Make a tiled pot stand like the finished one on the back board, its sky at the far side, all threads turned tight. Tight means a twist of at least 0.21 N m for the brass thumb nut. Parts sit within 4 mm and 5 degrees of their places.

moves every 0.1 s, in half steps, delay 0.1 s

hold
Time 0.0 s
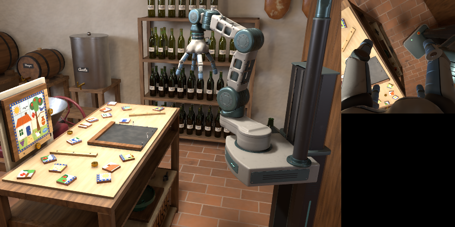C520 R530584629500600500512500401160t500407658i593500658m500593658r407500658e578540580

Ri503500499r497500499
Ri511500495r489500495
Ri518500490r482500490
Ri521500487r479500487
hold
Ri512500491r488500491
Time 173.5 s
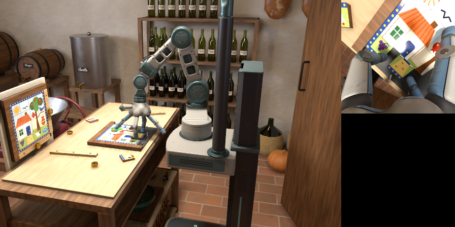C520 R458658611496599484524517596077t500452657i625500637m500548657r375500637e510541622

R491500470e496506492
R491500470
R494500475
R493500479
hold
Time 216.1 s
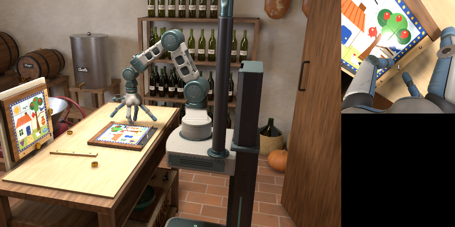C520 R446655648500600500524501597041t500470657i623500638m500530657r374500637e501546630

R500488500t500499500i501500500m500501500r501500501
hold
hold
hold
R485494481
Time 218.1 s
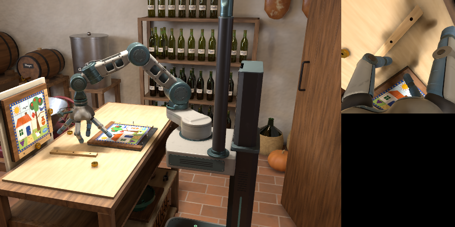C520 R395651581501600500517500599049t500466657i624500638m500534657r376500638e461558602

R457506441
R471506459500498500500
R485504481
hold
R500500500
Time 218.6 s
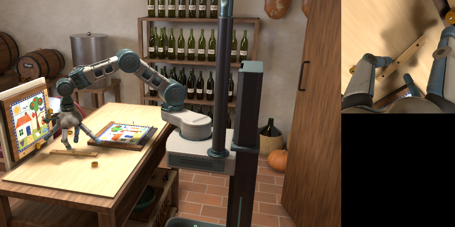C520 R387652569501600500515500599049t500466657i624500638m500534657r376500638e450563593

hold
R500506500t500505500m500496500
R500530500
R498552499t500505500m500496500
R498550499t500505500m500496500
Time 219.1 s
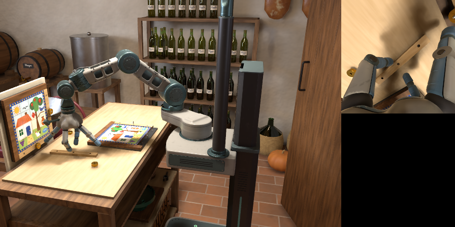C520 R387655569500600500515500599042t500470657i624500638m500531657r376500638e450564592

R500534500t500505500m500496500
R500516500500498503500t500505500m500496500
R500508500t500505500m500496500
R500504500500500500500t500504500m500496500
Rt500505500m500496500
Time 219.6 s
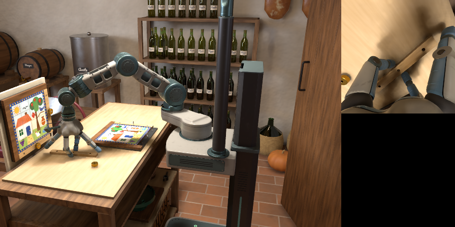C520 R386662569500600500514500599028t500478657i624500638m500525657r376500638e448567591

Rt500505500m500496500
Rt500505500m500496500
Rt500502499m500496499
Rt500507496i497500503m500487494r503500503
Rt500512493i494500506m500479489r507500506
Rt500514492i493500506m500478488
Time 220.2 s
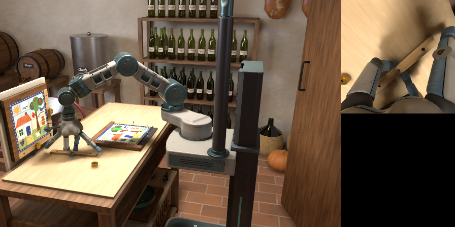C520 R386662569500600500515500599021t500482657i624500638m500522657r376500638e448567592

Ri492500506r507500505
Ri493500505r507500505
Rt500512495i503500497r497500497
Rm500482491r493500494
Ri507500495
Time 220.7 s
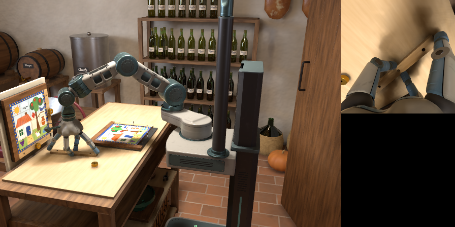C520 R386663569500600500515500599020t500483656i615500646m500522657r385500645e448567591

Rt500512494i507500494r493500494
Rr494500495
hold
Ri503500497
hold
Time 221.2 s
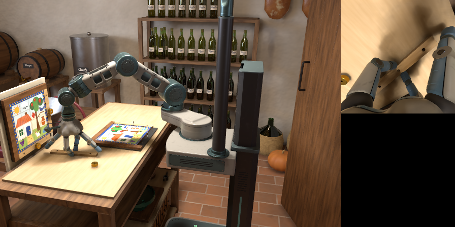C520 R386663569500600500515500599020t500483657i624500638m500522657r375500637e448567592

hold
hold
R500480500
R504456501500498500500
R526440512500488500500
R552442525500474500500
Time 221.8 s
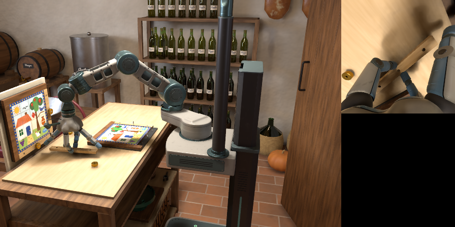C520 R387657569500600500513500599020t500483657i626500636m500522657r374500636e449565592

R578464540500460500500e575456541
R599486549498450499500e584460548
R612498554500444497500e590462547
R615500557501440498500
R618500557501440498500
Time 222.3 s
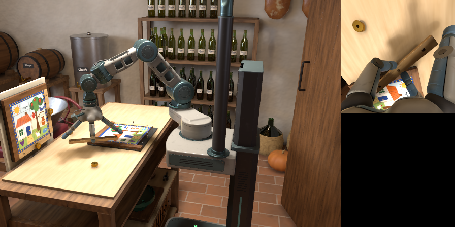C520 R411650581499600500471500596020t500483657i626500636m500522657r374500636e469554602

R620500558500440497500
R619500559500440497500
R619500559500440497500
R618498557501440498500
R615500557501442498500
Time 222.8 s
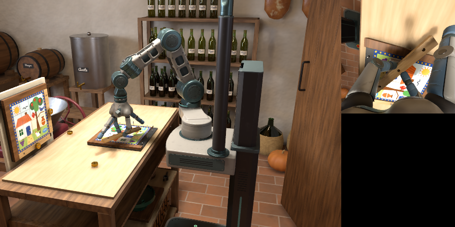C520 R442651597499600500424499565020t500483657i626500636m500522657r374500636e496543613

R606502552500446497500
R594504545500452497500
R571504535501464498500
R549502525501476498500
R523500513500488497500e524504501
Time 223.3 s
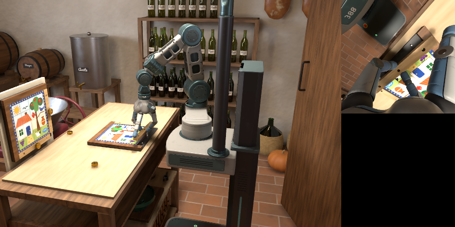C520 R466651608499600500405499530020t500483657i626500636m500522657r374500636e519538619

R508500503
hold
hold
hold
hold
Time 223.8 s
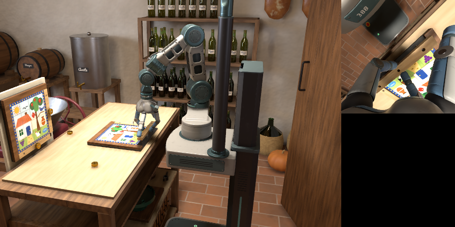C520 R469651609500600500403500525020t500483657i626500636m500522657r374500636e523539619

R499502502
R500504503
R500508503
R502512501
R500516500
R498520499
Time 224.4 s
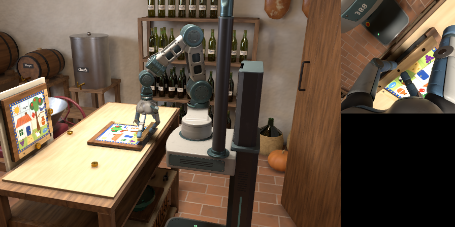C520 R469653610500600500403500525020t500483657i626500636m500522657r374500636e521539619

R500520500e486508492
R500518500
R501512498
R498508499
hold
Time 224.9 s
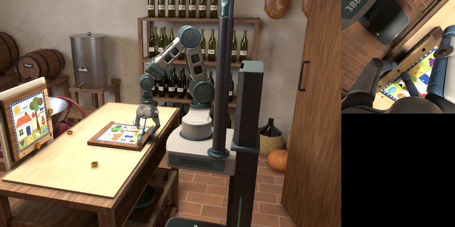C520 R469658610500600500403500525020t500483657i626500636m500522657r374500636e518540618

R500502500
hold
hold
Rt500506497i501500499m500491496r499500499
R500500500t500499500i500500501m500499500r500500499
R500498500t500498500m500502500r500500501
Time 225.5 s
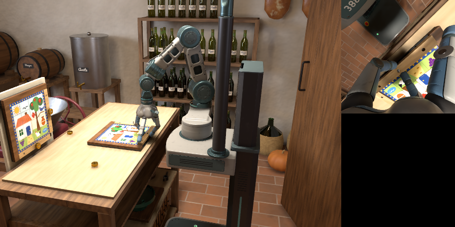C520 R469658610500600500403500525020t500483657i627500636m500522656r373500636e518540618

R500496500t500497500m500505500
R500486500t500488500m500511500
R500476500t500485500i499500501m500513500r502500502
R500474500t500489500m500507501
R500478500i498500501
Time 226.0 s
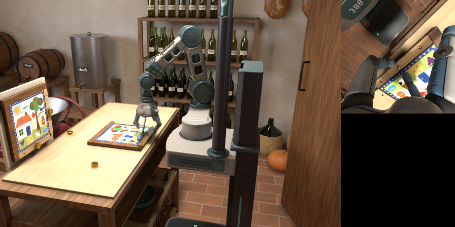C520 R469656610500600500403500525037t500473657i626500636m500529657r374500636e520540618

R500488500i499500501r501500501
R500496500
hold
hold
Rt500497501i498500502m500503501r502500502
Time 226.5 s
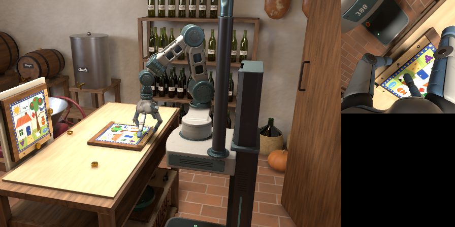C520 R469652610500600500403500525049t500466657i625500637m500534658r376500638e522539618

Rt500483504i491500507m500517504r509500507
Rt500463505i480500514m500538505r519500514
Rt500453500i474500516m500551500r526500516
Rt500460496i478500513m500543496r522500513
Rt500477495m500526494r514500507
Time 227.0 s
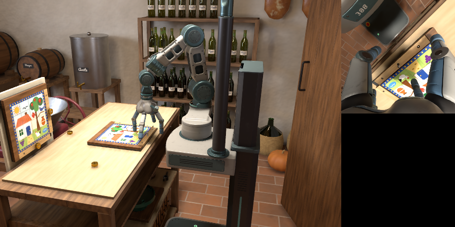C520 R469652610500600500403500525135t500422661i603500653m500576662r397500653e522539618

hold
hold
hold
R474494505500486500500t500512500i487500500m500488500r513500500
R443488509500470500500
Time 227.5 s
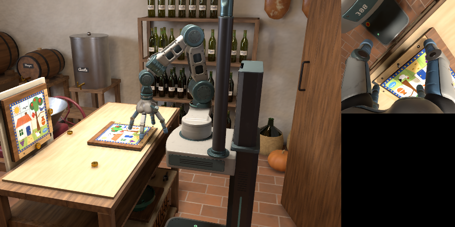C520 R468652610500600500403500524160t500407658i593500658m500593657r407500657e522539618

R411492514500454500500t500511500m500489500r511500500
R391498516502442501500t500510499i490500499m500489499r511500499
R378500517502434501500t500511500i489500500m500489500r511500500
R372500517502432501500t500511500i489500500m500489500r511500500
R371500519502432501500t500512500i488500500m500488500r512500500
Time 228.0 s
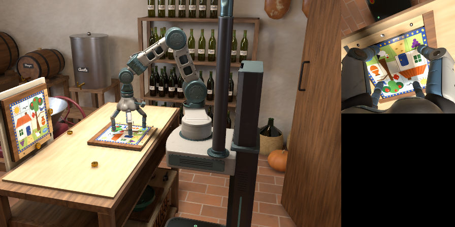C520 R442650614501600499403500475126t500428658i574500658m500573658r427500657e503543619

R370500520502432501500t500511500i489500500m500489500r512500500e400540501
R370502520502430501500t500511500i489500500m500489500r512500500e400546501
R373502520500430503500t500512500i489500500m500488500r512500500e402548502
R371500519500432503500t500512500i488500500m500488500r512500500
R371500519500432503500t500512500i488500500m500488500r512500500
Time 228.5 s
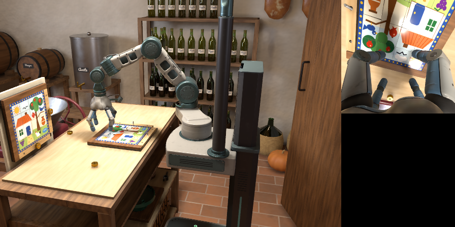C520 R408651619501600499438500422091t500447658i558500658m500556658r444500658e475553620

R368500519500430503500t500512500i488500500m500488500r512500500
R371502519500432503500t500512500i488500500m500488500r512500500
R382504517502438504500t500506500i487500500m500488500r511500500
R396506516502446504500t500504500i494500500m500494500r506500500
R420506511502458501500i494500500m500495500r504500500
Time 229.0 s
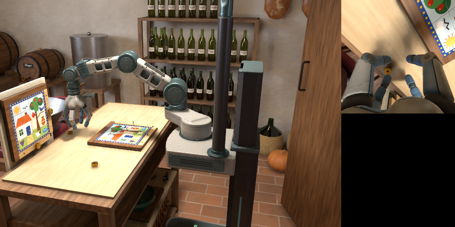C520 R375651624501600499493499400057t500463658i539500658m500539658r461500658e448569619

R444508507502470501500t500505498i495500498m500494498r506500498
R470504502t500501500i497500500m500498500r502500500
R492500501500496503500i499500500
R500500500
R500500500502500501500
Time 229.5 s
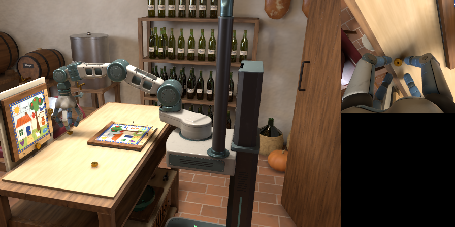C520 R366652626500600499512499401051t500465658i535500657m500535658r465500657e436579617

hold
hold
R500528500t500506500i495500500m500494500r505500500
R500552500
R498550499t500506500i495500500m500494500r505500500e495524504
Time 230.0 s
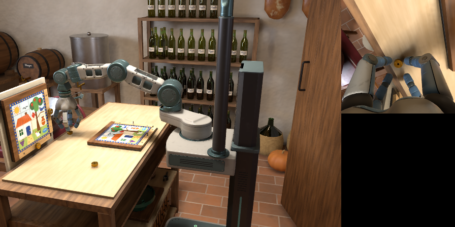C520 R366656625500600500512500401046t500468658i533500657m500533658r467500658e436580616

R498528499t500506500i495500500m500494500r505500500e498518503
R500514500t500506500i495500500m500494500r505500500
R500508500t500506500i495500500m500494500r505500500
R500504500t500506500i495500500m500494500r505500500
Rt500506500i495500500m500494500r505500500
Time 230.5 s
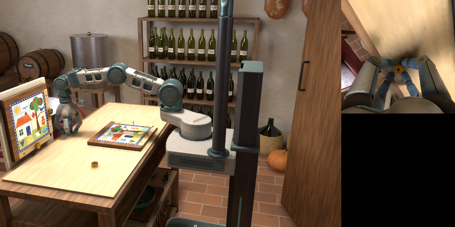C520 R365662625500600500512500401028t500477658i526500657m500524658r474500658e436584617

Rt500501500i495500500m500499500r505500500
Rt500500499i500500499r505500500
Rr506500500
Rt500507497i493500497m500491496r505500497
Rt500512495i484500493m500483492r512500493
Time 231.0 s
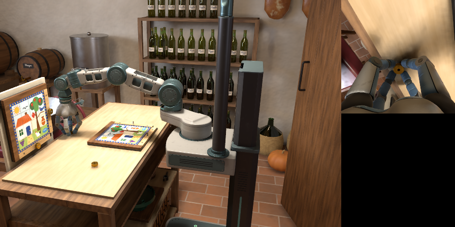C520 R365662625500600500512500401027t500478658i525500658m500523658r479500658e436583617

Rt500514494i481500492m500481491r515500491
R500496500
R500476500t500512495
R504454501
R525446507500494500500
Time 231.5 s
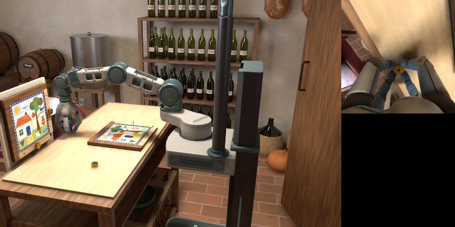C520 R365659625500600500512500401023t500480657i522500657m500522658r480500657e436583617

R550450514500486500500
R578468523500478500500t500513494i482500491m501480490r516500492
R598488528498472499500t500514493i479500490m501478489r518500490
R609498532498470499500t500515493i477500489m501476488r520500490
R614498533498468499500t500516492i476500488m501475487r521500488e599456532
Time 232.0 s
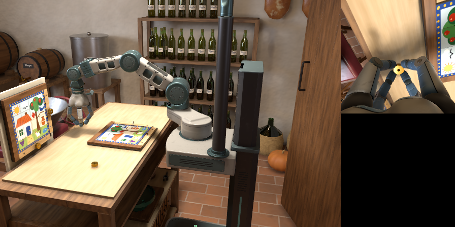C520 R380651630500600500526501404023t500480657i522500657m500522658r480500657e451569622

R615498531498468499500m501475487
R617500533498468499500m501475487
R615500531501466498500
R615500531501466498500
R615498531500468497500
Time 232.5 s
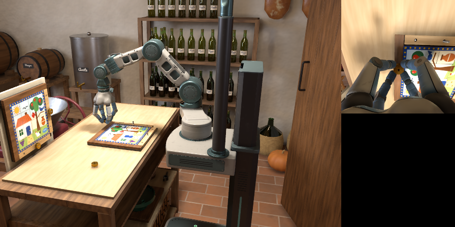C520 R414651639499600501557501418022t500480657i522500657m500521658r481500657e477557628

R615498531498470499500
R605500528498472499500
R592502526500474497500
R568502520500480497500m501476487r521500489
R547500514498486499500m501476487
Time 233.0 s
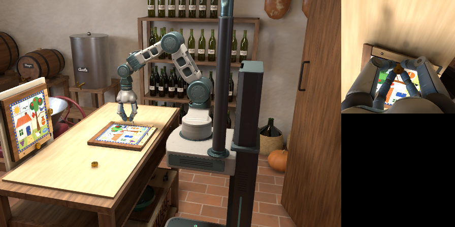C520 R441651647500600500576500435022t500480657i522500657m500521658r481500657e500548630

R525498507t500514494i480500490m501479489r517500491
Rt500511495i483500492m501482491r514500493
R500500500501500498500m502482491
Rm502482491
Rm502482491
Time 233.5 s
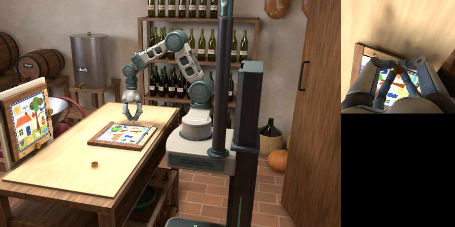C520 R446651648500600500579500439023t500480658i522500657m500522658r480500657e505547630

Rm502482491
R499502502m502482491
R499504502m502482492
R499508502m502482492
R498514499m502482491
R500518500m502481491
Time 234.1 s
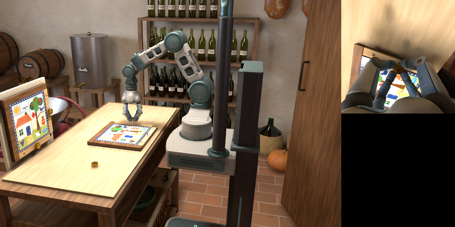C520 R446652648500600500579500439023t500480658i522500657m500522658r480500657e504547630

R500520500m502481491
R500516500m502481491
R501510498m502481491
Rm502481491
Rm502482491
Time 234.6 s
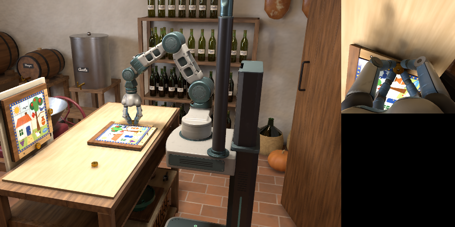C520 R446656648500600500579500439023t500480658i522500657m500522658r480500657e502549631

Rt500513494i480500490m502480489r517500491
Rt500515493i478500489m502477488r519500490
R502502501500504500500t500516492i476500487m502475486r521500488
R500502500500526500500m502476487
R500500500500554500500m502476487e506504499
R500500500500584500500m502476487r521500489
R503502500500604500500m502476487
